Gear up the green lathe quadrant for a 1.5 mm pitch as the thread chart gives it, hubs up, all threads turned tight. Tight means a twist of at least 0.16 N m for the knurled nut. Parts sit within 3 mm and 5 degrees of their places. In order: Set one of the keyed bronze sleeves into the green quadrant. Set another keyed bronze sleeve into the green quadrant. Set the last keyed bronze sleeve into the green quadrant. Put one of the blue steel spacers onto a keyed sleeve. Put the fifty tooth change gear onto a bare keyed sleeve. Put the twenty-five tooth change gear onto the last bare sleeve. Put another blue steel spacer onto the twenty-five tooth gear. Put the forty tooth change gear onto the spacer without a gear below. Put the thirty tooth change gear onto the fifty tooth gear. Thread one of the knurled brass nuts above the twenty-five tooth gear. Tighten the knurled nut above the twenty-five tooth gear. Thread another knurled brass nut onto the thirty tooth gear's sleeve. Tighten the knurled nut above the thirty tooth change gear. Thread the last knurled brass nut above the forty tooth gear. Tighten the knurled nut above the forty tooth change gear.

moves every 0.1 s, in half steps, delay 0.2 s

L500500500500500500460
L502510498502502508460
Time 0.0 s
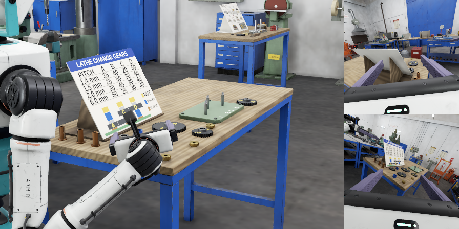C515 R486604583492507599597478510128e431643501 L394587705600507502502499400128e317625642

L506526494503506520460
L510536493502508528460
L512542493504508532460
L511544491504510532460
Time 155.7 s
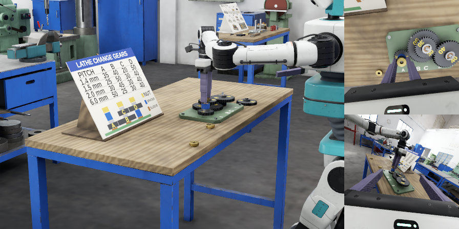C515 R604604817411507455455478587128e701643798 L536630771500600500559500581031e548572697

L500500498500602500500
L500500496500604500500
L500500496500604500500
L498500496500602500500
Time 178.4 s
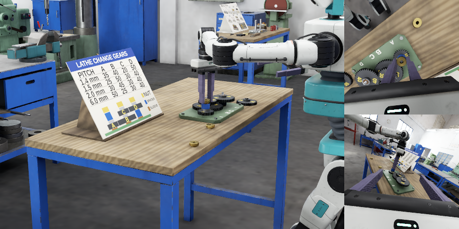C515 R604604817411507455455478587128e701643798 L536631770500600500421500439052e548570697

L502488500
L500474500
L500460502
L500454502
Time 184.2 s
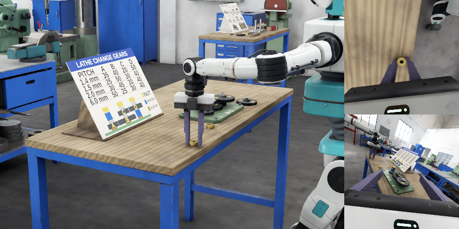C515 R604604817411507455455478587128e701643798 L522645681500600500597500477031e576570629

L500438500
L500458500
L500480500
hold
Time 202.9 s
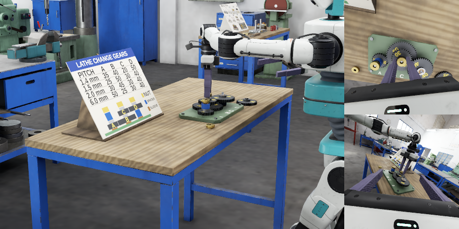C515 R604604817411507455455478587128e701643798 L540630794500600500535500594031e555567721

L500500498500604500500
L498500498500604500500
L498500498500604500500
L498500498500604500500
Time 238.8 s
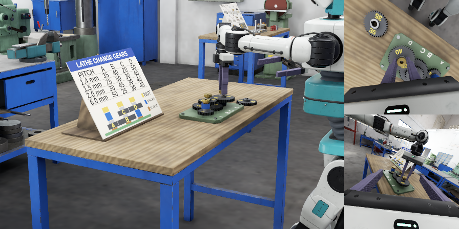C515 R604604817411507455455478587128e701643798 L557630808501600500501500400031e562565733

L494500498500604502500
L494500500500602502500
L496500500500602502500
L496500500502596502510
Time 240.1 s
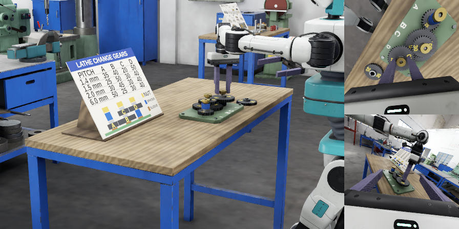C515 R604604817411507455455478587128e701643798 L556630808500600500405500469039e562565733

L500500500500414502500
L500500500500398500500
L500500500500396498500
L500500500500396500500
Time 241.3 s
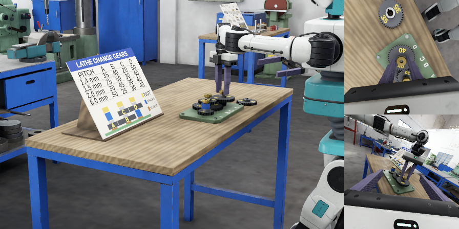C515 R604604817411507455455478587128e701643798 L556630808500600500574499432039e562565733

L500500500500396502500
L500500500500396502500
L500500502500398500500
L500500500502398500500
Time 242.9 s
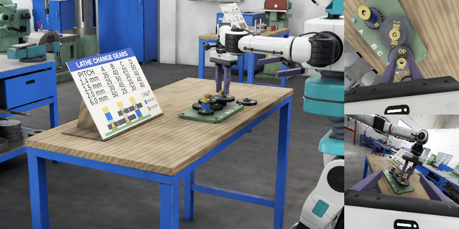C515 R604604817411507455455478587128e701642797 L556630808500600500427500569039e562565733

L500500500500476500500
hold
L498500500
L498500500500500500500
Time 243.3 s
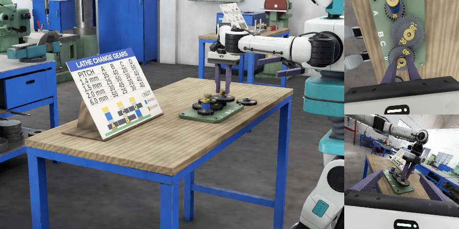C515 R604604817411507455455478587128e701642797 L556630808500600500411500546031e562565733

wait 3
L498500500500542500500
L498500500500586500500
L498500500500602500500
L498500500500604500500
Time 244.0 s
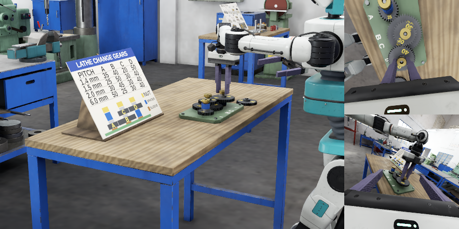C515 R604604817411507455455478587128e701642797 L556630808500600500430500571031e562565733

L498500500500604500500
L500500500500602500500
L500500498500602500500
L500500498500604500500
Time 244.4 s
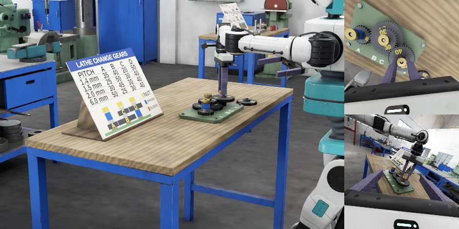C515 R604604817411507455455478587128e701642797 L556630808500600500510500600031e562565733

L500500498500604500500
L498500498500602500500
L498500498500602500500
L498500498500604500500
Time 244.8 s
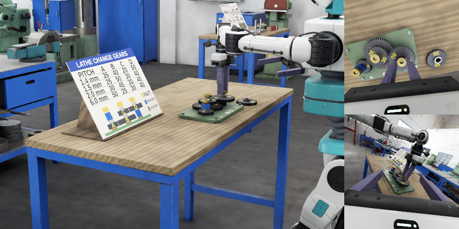C515 R604604817411507455455478587128e701642797 L556630808500600500571500571031e562565733

L498500496500604500500
L498500496500602500500
L498500496500602500500
L498500496500604500500
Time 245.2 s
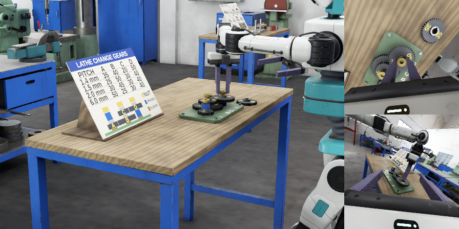C515 R604604817411507455455478587128e701642797 L557630808500600500600500500031e562565733

L496500496500604500500
L496500496500602500500
L496500496500602502500
L496500498500602502500
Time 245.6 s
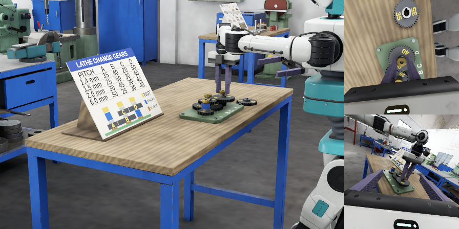C515 R604604817411507455455478587128e701642797 L557630808501600500564500423031e562565733

L496500498500602502500
L496500498500604502500
L496500498500604500500
L496500498500602500500
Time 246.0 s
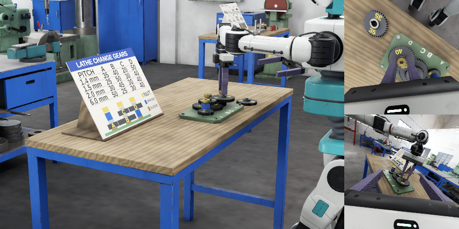C515 R604604817411507455455478587128e701642797 L557630808500600500501500400031e562565733

L496500498500602502500
L496500500500602502500
L496500500500602500500
L496500500502596500510
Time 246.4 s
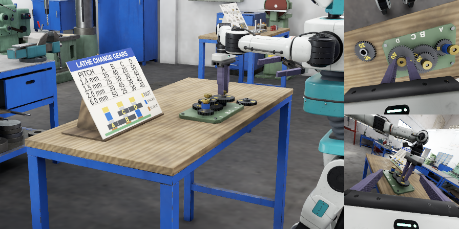C515 R604604817411507455455478587128e701642797 L557630808500600500430500428031e562565733

L496500500502562500508
L496500500500524500500
L498500500500506500500
hold
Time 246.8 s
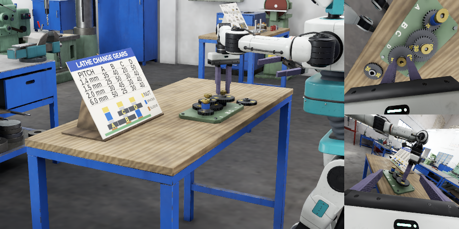C515 R604604817411507455455478587128e701642797 L556630808500600500405500468039e562565733

hold
L500500500
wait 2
L500500500500456500500
L500500500500412500500
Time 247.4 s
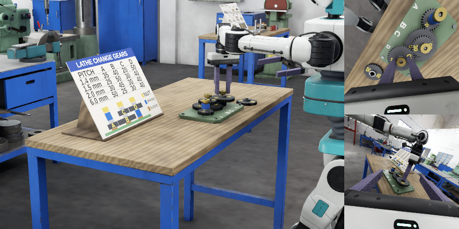C515 R604604817411507455455478587128e701642797 L556630808500600500405500469039e562565733

L500500500500398500500
L500500500500398500500
L500500500500398500500
L500500500500398500500
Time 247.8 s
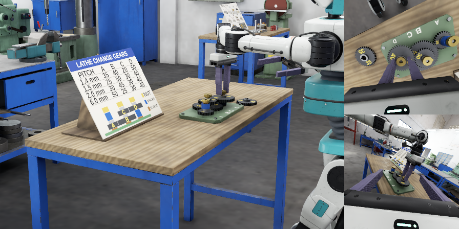C515 R604604817411507455455478587128e701642797 L556630808500600500448500414039e562565733

L500500500500396500500
L500500500500396500500
L500500500500398500500
L500500500500398500500
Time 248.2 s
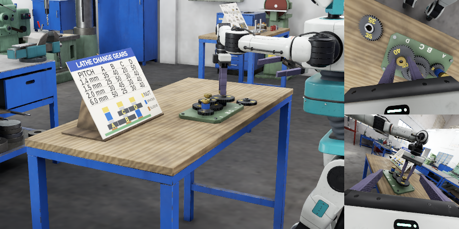C515 R604604817411507455455478587128e701642797 L556631808500600500524500403039e562565733

L500500500500396500500
L500500500500396500500
L500500500500398500500
L500498502500398500500
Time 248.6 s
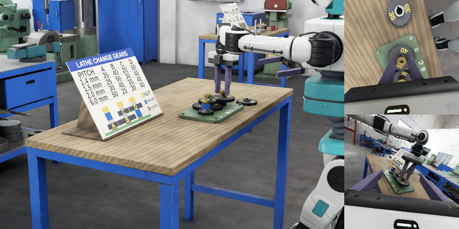C515 R604604817411507455455478587128e701642797 L556631808500600500586500448039e562565733

L500498502500398500500
L500500500500398500500
L500500500500396500500e498510496
Re498506504 L500500500500396502500
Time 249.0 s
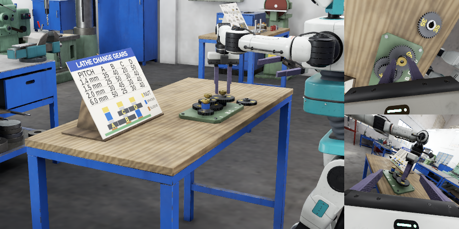C515 R604604817411507455455478587128e701642797 L556630808500600500597500523039e562565733

L500502498500398500500
L500500500500398500500
L500500500500396500500
L500500500500396500500
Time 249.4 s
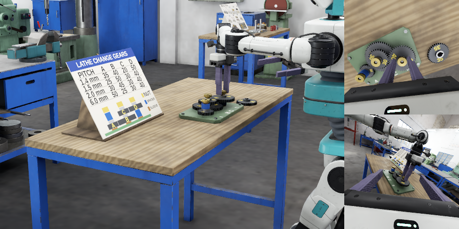C515 R604604817411507455455478587128e701643798 L556630808500600500553500585039e562566733

L500500500500398500500
L500500500500398500500
L500500500500398500500
L500500500500398500500
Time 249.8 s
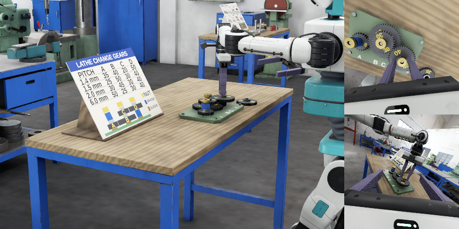C515 R604604817411507455455478587128e701643798 L556630808500600500477500597039e562566733

L500500500500396500500
L500500500500404500481
L500500500498438500500
L500500500498476500500
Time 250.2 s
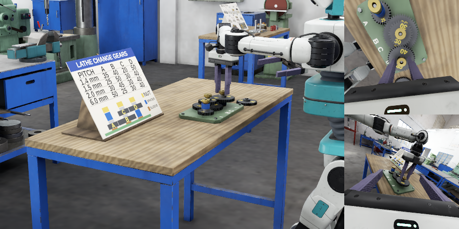C515 R604604817411507455455478587128e701643798 L556630808500600500416500555039e561566733

hold
L498500502502500500500
hold
hold
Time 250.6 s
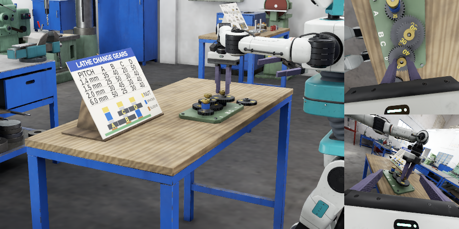C515 R604604817411507455455478587128e701643798 L556630808500600500411500546031e562566733

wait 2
L498500502500542500500
L498500502500586500500
L500500500502604500500
L500500500500604500500
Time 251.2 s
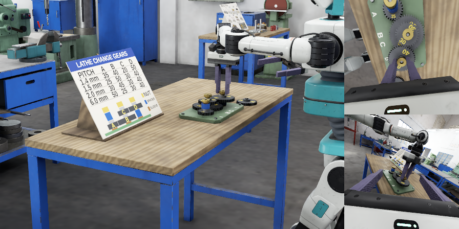C515 R604604817411507455455478587128e701643798 L556630808500600500423500563031e562566733

L500500500500604500500
L500500500500604500500
L500500500500602500500
L500500498500602500500
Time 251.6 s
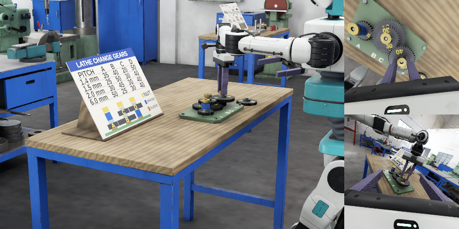C515 R604604817411507455455478587128e701643798 L556630808500600500491500600031e562566733

L500500498500604500500
L500500498500604500500
L500500496500602500500
L500500496500602500500
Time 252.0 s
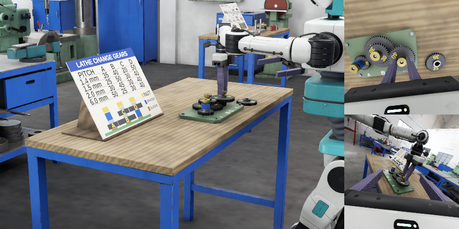C515 R604604817411507455455478587128e701643798 L556630808500600500564500577031e562566733

L498500496500604500500
L498500496498604500500
L498500496498602500500
L498500496498602500500
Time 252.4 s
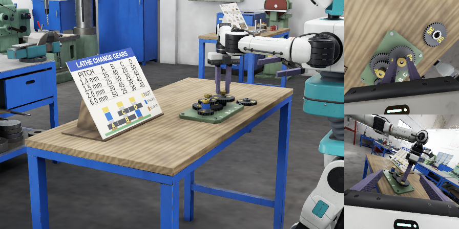C515 R604604817411507455455478587128e701643798 L557630809500600501600500510031e562566733

L496500496498602500500
L496500496500602500500
L496500496500602500500
L494500496498604502500
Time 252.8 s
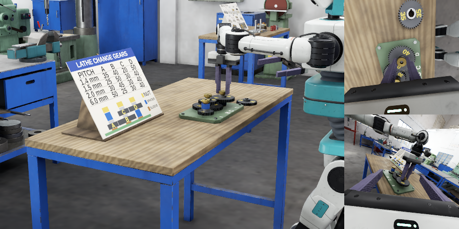C515 R604604817411507455455478587128e701643798 L557631808500600501578500437031e562566733

L494500496500604502500
L494500498500602502500
L494500498500602502500
L494500498500602502500
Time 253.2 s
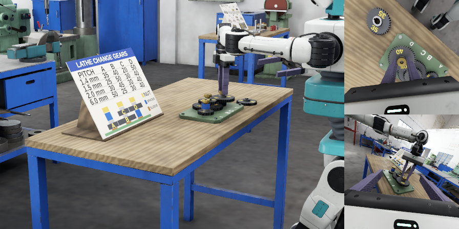C515 R605604817411507455455478587128e701643798 L557631808501600500510500401031e562566733

L494500500500602502500
L494500500500602502500
L494500500500602502500
L494500500500596502510
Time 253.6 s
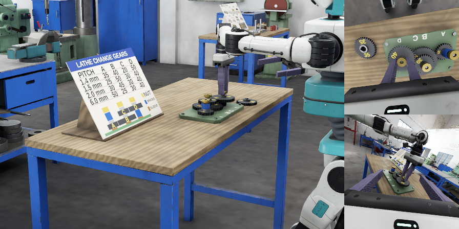C515 R604604817411507455455478587128e701643798 L557631808501600500437500422031e562566733

L496500500500562502508
L496500502500524502500
hold
L500500500502500500500
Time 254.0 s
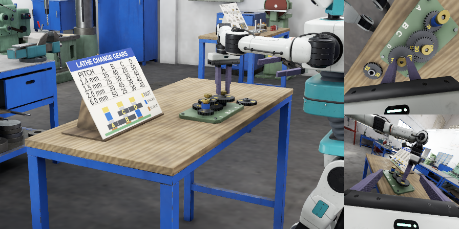C515 R604604817411507455455478587128e701643798 L557631808500600500405500468033e562566733

L500500500
hold
hold
hold
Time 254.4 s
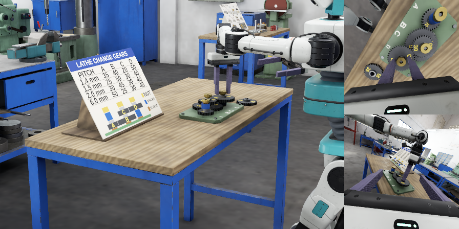C515 R604604817411507455455478587128e701643798 L556631808500600500405500469041e562566733

hold
hold
L500500500498456500500
L500500500500410500500
L500500500500394500500
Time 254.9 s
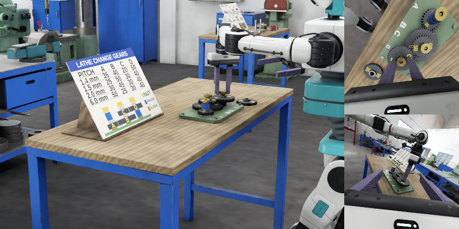C515 R604604817411507455455478587128e701643798 L556631808500600500410500456039e562566733

L500500498500394500500
L500500500500394500500
L500500500500394500500
L500500500500394500500
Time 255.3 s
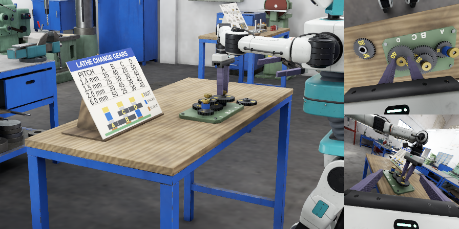C515 R604604817411507455455478587128e701643798 L556631808500600500469500405039e562566733

L500500500500394500500
L500500500500394500500
L500500500500394500500
L500500500500394500500
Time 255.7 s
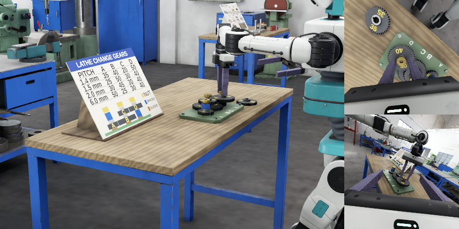C515 R604604817411507455455478587128e701643798 L556631808500600500556500417039e562565733

L500500500502394500500
L500500500502394500500
L500500500500394500500
L500500500500394500500
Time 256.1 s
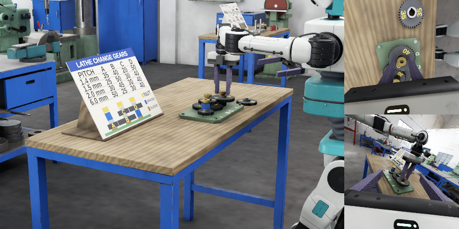C515 R604604817411507455455478587128e701643798 L556631808500600500596500473039e562565733

L500500500500396500500
L500500500500396500500
L500500500500394500500
L500500500500394500500
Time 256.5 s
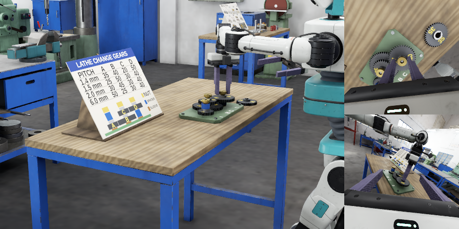C515 R604604817411507455455478587128e701643798 L556631808500600500587500550039e562565733

L500500500500394500500
L500500500500394500500
L500498500500394500500
L500498500500394500500
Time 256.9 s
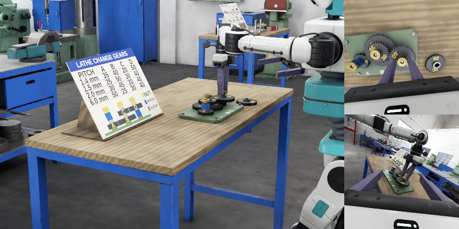C515 R604604817411507455455478587128e701643798 L556631808500600500514500599039e562565733

L500500500500394500500
L500502500500394500500
L500500500500394500500
L500500500500394500500
